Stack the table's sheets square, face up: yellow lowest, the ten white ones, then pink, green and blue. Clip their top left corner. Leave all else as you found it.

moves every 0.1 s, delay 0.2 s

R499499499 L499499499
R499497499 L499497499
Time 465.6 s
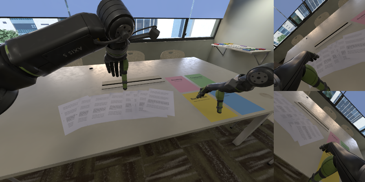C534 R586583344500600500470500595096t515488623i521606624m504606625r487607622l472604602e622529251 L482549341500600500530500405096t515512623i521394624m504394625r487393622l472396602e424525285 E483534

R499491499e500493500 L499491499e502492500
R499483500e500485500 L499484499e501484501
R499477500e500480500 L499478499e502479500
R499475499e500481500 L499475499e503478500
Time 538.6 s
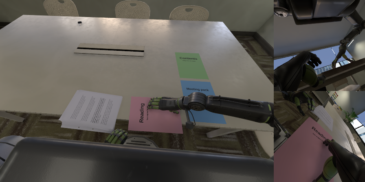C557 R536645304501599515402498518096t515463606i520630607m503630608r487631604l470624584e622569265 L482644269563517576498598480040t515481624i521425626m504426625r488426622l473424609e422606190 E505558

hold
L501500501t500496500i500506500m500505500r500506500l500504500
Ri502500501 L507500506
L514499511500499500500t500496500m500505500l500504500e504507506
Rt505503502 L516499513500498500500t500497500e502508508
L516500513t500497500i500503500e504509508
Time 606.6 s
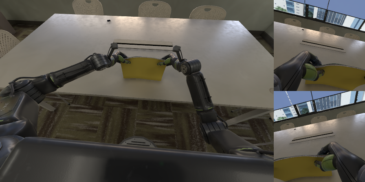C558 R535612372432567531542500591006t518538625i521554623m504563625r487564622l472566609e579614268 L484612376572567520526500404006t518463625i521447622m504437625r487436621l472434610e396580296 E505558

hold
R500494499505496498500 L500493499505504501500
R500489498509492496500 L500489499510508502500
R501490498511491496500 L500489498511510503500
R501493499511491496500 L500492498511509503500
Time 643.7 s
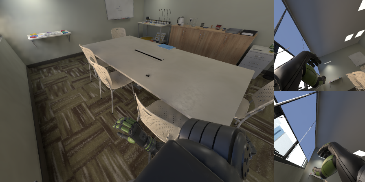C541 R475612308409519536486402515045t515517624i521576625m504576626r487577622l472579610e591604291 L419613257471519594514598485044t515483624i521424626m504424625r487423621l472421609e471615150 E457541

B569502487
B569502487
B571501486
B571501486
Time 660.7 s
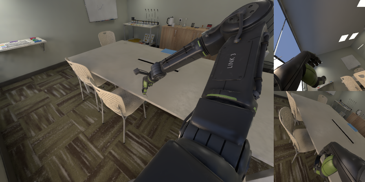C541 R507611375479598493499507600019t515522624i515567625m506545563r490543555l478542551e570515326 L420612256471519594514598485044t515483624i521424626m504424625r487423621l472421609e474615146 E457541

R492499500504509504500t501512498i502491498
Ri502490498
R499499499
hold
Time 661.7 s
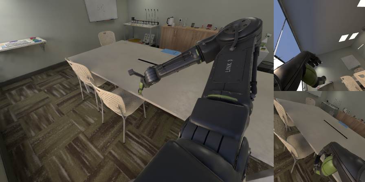C541 R503611375474596503513501599020t515522624i515568625m506545563r490543555l478542551e572521328 L420612256471519594514598484044t515483624i521424626m504424625r487423621l472421609e475615146 E457541

R501498497501500500500 B481499502
B476499503
B471499503
B467499504
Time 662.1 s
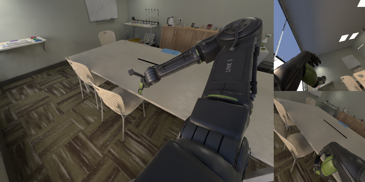C541 R503611375474597503513500599020t515522624i515568625m506545563r490543555l478542551e573521328 L420612256471519594514598485044t515483624i521424626m504424625r487423621l472421609e476615145 E457541

B463499504
B459498505
B455498505
B452498505
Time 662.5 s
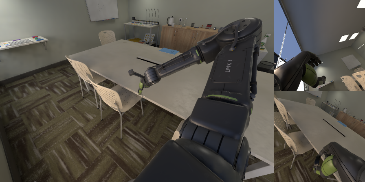C541 R503611375474597503513500599020t515522624i515568625m506545563r490543555l478542551e574521327 L420613256471519594514598485044t515483624i521424626m504424625r487423621l472421609e477615144 E457541

B448498506
B444498507
B442498507
B441498506
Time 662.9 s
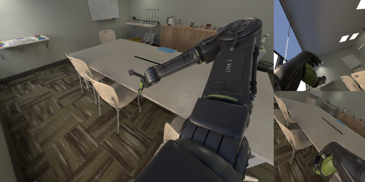C541 R503611375474597503513500599020t515522624i515568625m506545563r490543555l478542551e574521326 L420613256471519594514598484044t515483624i521424626m504424625r487423621l472421609e477615143 E457541

B439497507
B437497507
B435497508
B434498508
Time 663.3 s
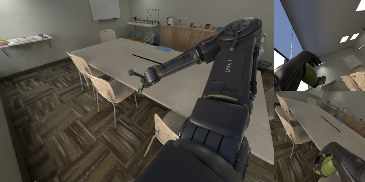C541 R503611375474597503513500599020t515522624i515568625m506545563r490543555l478542551e575521327 L420612257471519594514598485044t515483624i521424626m504424625r487423621l472421609e477615144 E457541

B433497508
B432497507
B434497507
B435498507
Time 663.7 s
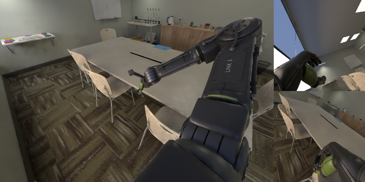C541 R503611375474597503513500599020t515522624i515568625m506545563r490543555l478542551e575521327 L420612257471519594514598485044t515483624i521424626m504424625r487423621l472421609e478615144 E457541

B435498508
B437497508
B438497507
B441498506
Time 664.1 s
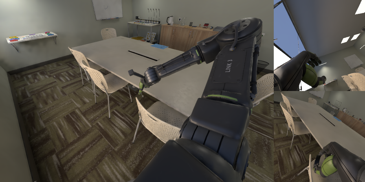C541 R503611375474596503513500599020t515522624i515568625m506545563r490543555l478542551e574521327 L420612256471519594514598485044t515483624i521424626m504424625r487423621l472421609e477615144 E457541

B442498506
B445498507
B448498506
B452498505
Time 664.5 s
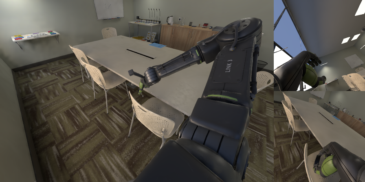C541 R503611375474596503513500599020t515522624i515568625m506545563r490543555l478542551e574521327 L420612257471519594514598485044t515483624i521424626m504424625r487423621l472421609e477615144 E457541

B455498505
B458498505
B463498505
B467499504
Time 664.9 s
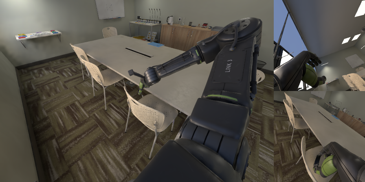C541 R503611376474596503513500599020t515522624i515568625m506545563r490543555l478542551e573521328 L419612257471519594514598485044t515483624i521424626m504424625r487423621l472421609e476615145 E457541

B472499503
B476499503
B480499502
B485500502
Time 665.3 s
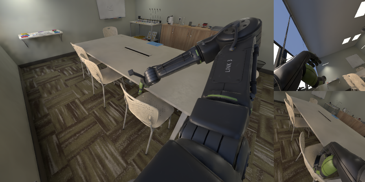C541 R503611376474596504513500599020t515522624i515568625m506545563r490543555l478542551e572521329 L419612257471519594514598485044t515483624i521424626m504424625r487423621l472421609e475615146 E457541

B490500501
hold
B497499500
B495496500
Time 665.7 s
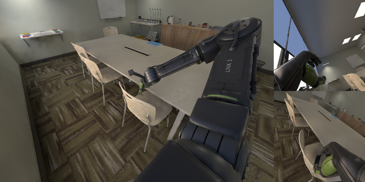C541 R503611376474596504513500599020t515522624i515568625m506545563r490543555l478542551e571521330 L419612257471519594514598485044t515483624i521424626m504424625r487423621l472421609e474615147 E457541

B490492500
R502498499500500500500 B485488500
B480485500
B475482500
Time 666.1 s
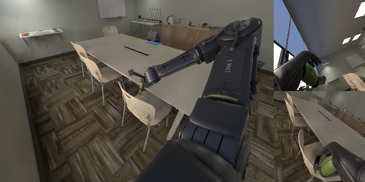C541 R504611375474597503513500599020t515522624i515568625m506545563r490543555l478542551e575521328 L420613256471519594514598484044t515483624i521424626m504424625r487423621l472421609e477615146 E457541

B470478500
B466475500
B463472500
B459470500
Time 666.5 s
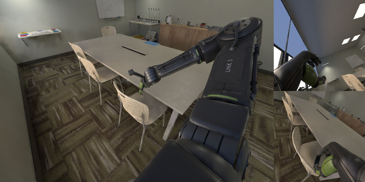C541 R503611375474597503513500599020t515522624i515568625m506545563r490543555l478542551e575521328 L420613256471519594514598485044t515483624i521424626m504424625r487423621l472421609e478615146 E457541

B456467500
R500499499 B452464500
B449462500
B447461500
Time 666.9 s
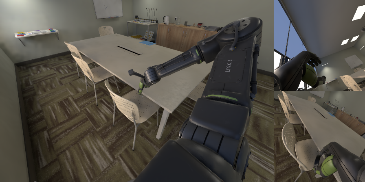C541 R503611375474597503513500599020t515522624i515568625m506545563r490543555l478542551e576521328 L420613257471519594514598485044t515483624i521424626m504424625r487423621l472421609e478615146 E457541

B445459500
B444458500
B443457499
B443458499
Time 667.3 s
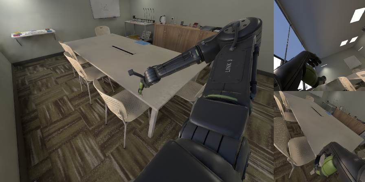C541 R503611375474597503513500599020t515522624i515568625m506545563r490543555l478542551e576521328 L420613257471519594514598485044t515483624i521424626m504424625r487423621l472421609e479615146 E457541

B442457500
B442457500
B444458500
B444458500
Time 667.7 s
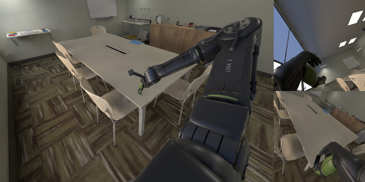C541 R503611376474597503513500599020t515522624i515568625m506545563r490543555l478542551e576521328 L420612257471519594514598485044t515483624i521424626m504424625r487423621l472421609e478615146 E457541

B446459500
B449462500
B451464500
B454466500
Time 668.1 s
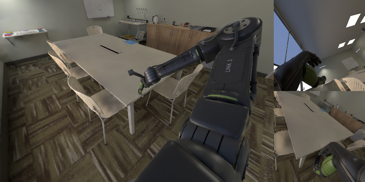C541 R503611375474597503513500599020t515522624i515568625m506545563r490543555l478542551e575521328 L419612256471519594514598485044t515483624i521424626m504424625r487423621l472421609e477615146 E457541

B457468500
Rt502513497 B460470500
B464473500
B468476500
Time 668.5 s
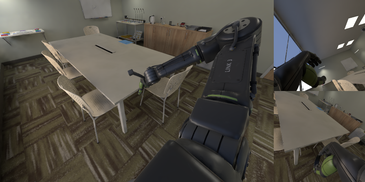C541 R503611375474597503513500599020t515522624i515568625m506545563r490543555l478542551e574521329 L419612256471519594514598485044t515483624i521424626m504424625r487423621l472421609e477615146 E457541

B473480500
B477483500
B482486500
B486490500
